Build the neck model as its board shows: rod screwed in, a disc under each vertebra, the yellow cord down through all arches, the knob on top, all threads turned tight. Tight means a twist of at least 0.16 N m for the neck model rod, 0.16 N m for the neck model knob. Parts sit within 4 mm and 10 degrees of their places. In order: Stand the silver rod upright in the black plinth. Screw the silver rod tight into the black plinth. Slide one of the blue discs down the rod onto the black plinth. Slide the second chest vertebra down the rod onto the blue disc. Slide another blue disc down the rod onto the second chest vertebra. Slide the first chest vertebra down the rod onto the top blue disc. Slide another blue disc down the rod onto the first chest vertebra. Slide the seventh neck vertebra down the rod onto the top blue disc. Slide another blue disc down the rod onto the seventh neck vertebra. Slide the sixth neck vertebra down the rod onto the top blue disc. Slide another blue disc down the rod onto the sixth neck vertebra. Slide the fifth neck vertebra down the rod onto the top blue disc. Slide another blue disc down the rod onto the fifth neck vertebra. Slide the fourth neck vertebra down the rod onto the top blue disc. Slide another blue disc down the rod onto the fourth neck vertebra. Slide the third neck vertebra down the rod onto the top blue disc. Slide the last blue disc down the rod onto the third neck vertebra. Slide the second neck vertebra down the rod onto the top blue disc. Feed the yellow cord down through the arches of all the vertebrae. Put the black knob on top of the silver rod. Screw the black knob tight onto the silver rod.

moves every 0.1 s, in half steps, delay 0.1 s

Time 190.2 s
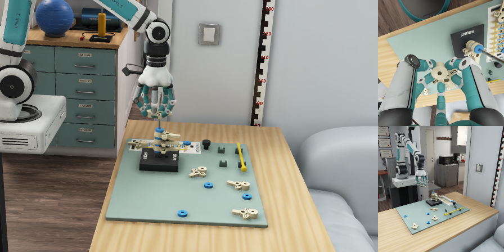C521 R480640653501600499595500532043t500470646i525492645m518524645r484523646l481492645e391530636

R518440610502524500500
R517452602502522500500
R513468586502518500500
R507496556502512500500t500509496i486502494l509506495
R504518526502506500500
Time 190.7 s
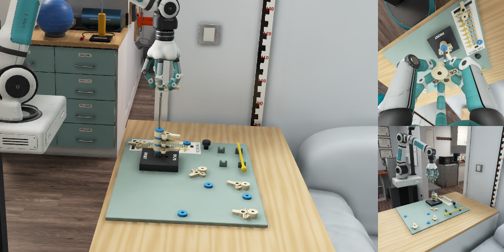C521 R484628680500600499599500512043t500470646i525492645m518524645r484523646l480492645e396531642

R500518506
R498506500
hold
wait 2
R498502496
R496504496
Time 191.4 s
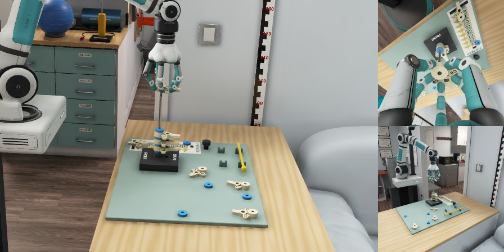C521 R485631682500600500599500511043t500470645i525492645m518524645r484523646l480493645e397532643

R496506496
R498508498500502500500
R498510498
R498510498
R498510498
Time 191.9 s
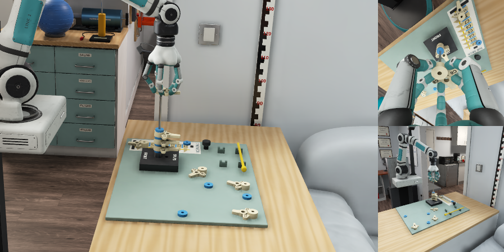C521 R485633681500600500600500510043t500470645i525492645m518524645r484523646l480493645e398532643

R498510498
R498510498
R498506498
hold
hold
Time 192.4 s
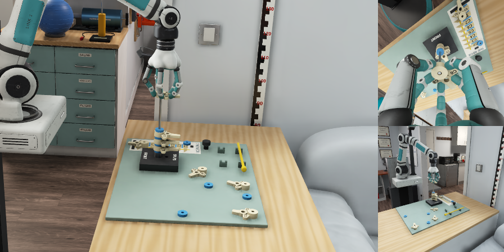C521 R485636681500600500599500510043t500470645i525492645m518524645r484523646l480493645e399532643

hold
hold
Ri486503494l508506496
R496498496
hold
hold
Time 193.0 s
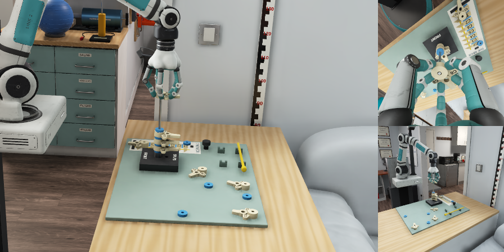C521 R485636681500600500599500510043t500470645i525492646m518525645r484523646l480493646e399532643

hold
Rt500494500i492502497m502502500r498502500l507504497
Rt500495499m502502499
hold
Rt500494500m502502499r498502499
Rt500491501m502503499r497502499l508502496
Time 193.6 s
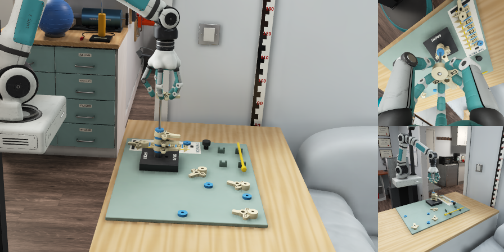C521 R484636681500600500599500510051t500465645i524493646m520527645r482526646l480494646e399532643

Rt500491501m502503500l507501497
hold
hold
hold
hold
R498508498500500496500
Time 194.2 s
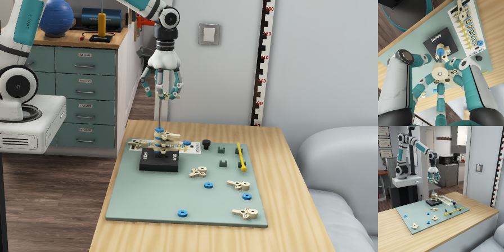C521 R484636681500600500599500510061t500456646i525493646m522530645r480528645l480495646e399532643

R496520498502502488500
R494530498502504476500
R492536496500504466500
R492536496501504460500
R492534496503504458500
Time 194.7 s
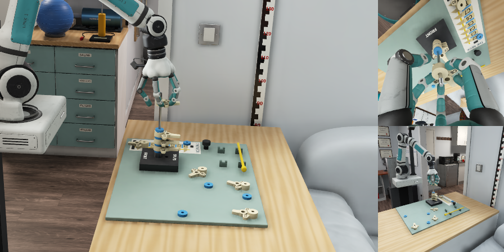C521 R484644681523597500597477507061t500456646i525493646m522530645r480528645l480495646e392531641

R492530496503504460500
R494528496503504462500
R494526498502502470500
R496524498502502476500
R498522496502502480500
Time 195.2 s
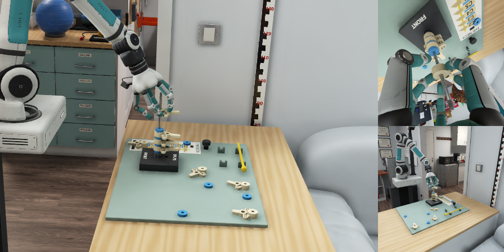C521 R483651681550587501586450504061t500456646i525493646m522530645r480528645l480495646e387530639

R498522496502502482500
R498530498502500486500
R500540498
R500540498500500496500
R500532498
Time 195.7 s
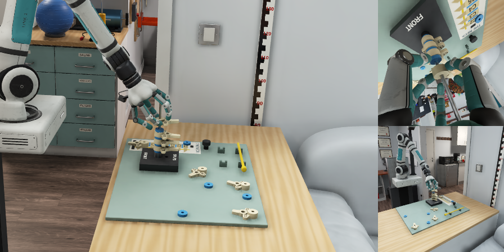C521 R483661681560580502580440503061t500456646i525493646m522530645r480528645l480494646e393531644

R500516498
hold
hold
hold
Ri503499500m501501501r498503501l497499500
hold
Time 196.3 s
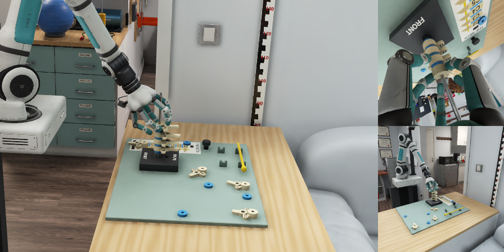C521 R483663681560580502580440503061t500456646i525493646m522530645r480528645l480494646e395532645

hold
Ri503499499l497499499
Rt500499500r500501500
Rt500497501i503499500l497499500
Rt500496501i505498501m500500501l497499500
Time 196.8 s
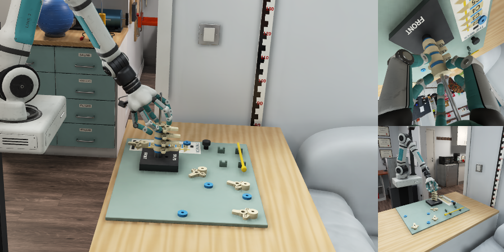C521 R483663681560580502580440503064t500456646i529491645m523531646r478530646l476493645e395532645

Ri505498502r499501501l496498501
Ri505498501
Rt500499500i505498500l496498500
Rt500499500i503499500l496498500
Ri502499500l496499500
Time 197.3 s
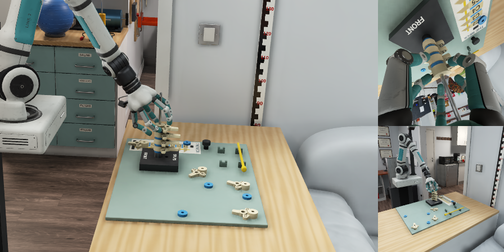C521 R483663681560580502580440503068t500452647i535489646m523531647r477532647l472491646e395532645

R498498498500500502500t500502500i500500501m499499500r501499500l494498501
R490496496500500508500t500506500
R484492496500500514500t500509500i499500500
R480490498500500518500t500501500i498501499m499499500r501498499l499500500
R478490498500500518500t500503499i493502498m496495498r504494498l505502498
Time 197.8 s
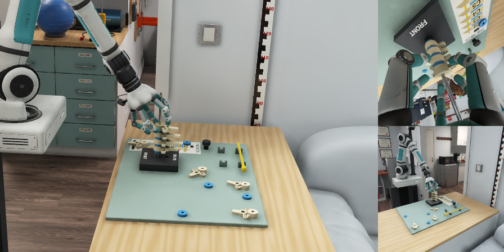C521 R481662681555584502584445503062t500458647i536488647m522530646r478531647l465489646e392531643

R476490500500500520500t500502500i500499500m500501500r500499500l499500500
R474490502500500522500t500505500i501499500m501501500
R474490504500500522500i503499501r498503501
R474492502500500522500t500502499i497502499m498497499r502497499l503501499
R474492502500500522500t500501500i501500500m500501500r500501500l499500500
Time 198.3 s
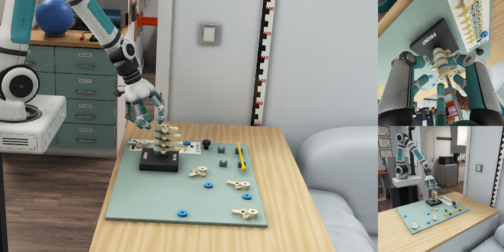C521 R474660681538592501592462503059t500461646i535488646m522530646r478530647l465489646e389530641

R474490500500500524500
R474490500500500522500m501502501l498499501
R470494514500500522500
R455508551500500524500
R455522587500500522500
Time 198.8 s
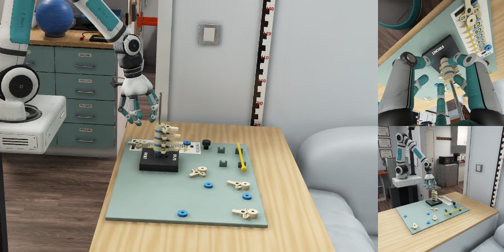C521 R466658684518598501598482503059t500462646i535489646m522531647r478530646l464489646e391531643

R481534604500502516500
R519540602500502510500
R563540585502502508500
R593534569502500506500
R609530560502500506500
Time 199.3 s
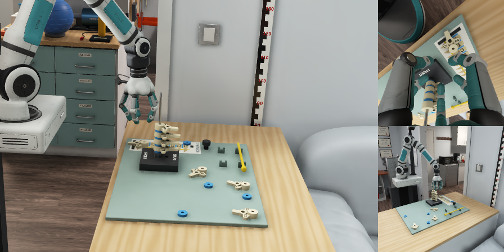C521 R470668710506600500600494502059t500462646i535488646m522531647r478530646l464488647e410540661

R609526556
R611524552502502502500
R607526550500502502500
R595542543500500502500
R574552533502500502500
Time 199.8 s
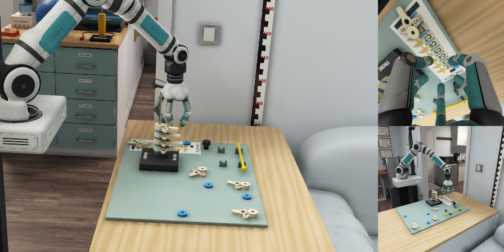C521 R499676725501600500600499501059t500462646i535488646m522531647r478530646l464488647e432560674

R542550517
R514536504
R500516500
R498502498500500498500
R498498498
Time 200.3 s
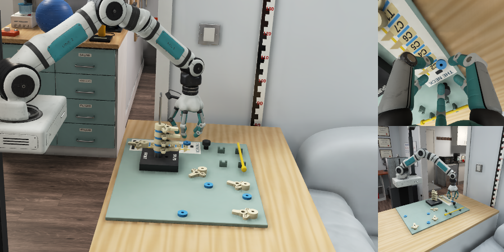C521 R507686729500600500600500501059t500462646i535488646m522531647r478530646l464488647e437569677

hold
R498502498t500502500i499501500m499498500r501498500l502501500
R498514498t500505500i496501500m497496500r502496500l505502500
R498526498m497496500
R498534498t500505500i496501500m497496500r503496500l505501500
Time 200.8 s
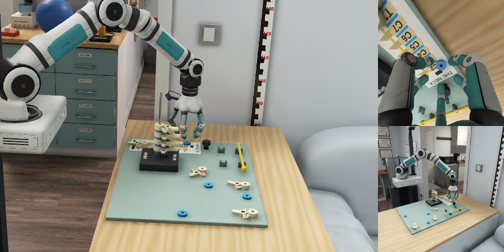C521 R507689729500600500600500501054t500465646i534489646m520528647r479528646l467489647e438570678

R498532498t500505500i496501500m497496500r503496500l505501500
R496524498i496501500m497496500l505501500
R498514500t500504500i496501500m497496500r503496500l505502500
R498506498t500504500i496501500m497496500r503496500l505502500
Rt500504500i496502500m497496500l505502500
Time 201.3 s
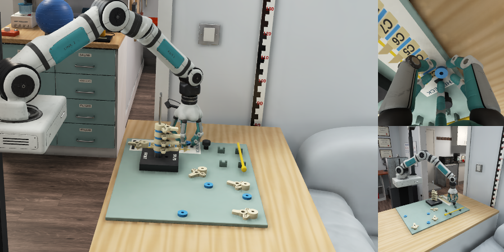C521 R507696729500600500600500501040t500472646i528491646m516523647r483523646l474491647e440573679

R498498498t500504500i496502500m497496500r503496500l505502500
Rt500504500i496502500m497496500r503496500l505502500
Rt500504500i496501500m497496500r503496500l505502500
Rt500504500i496501500m497496500r503496500l505502500
Rt500504500i496501500m497495500r503496500l505502500
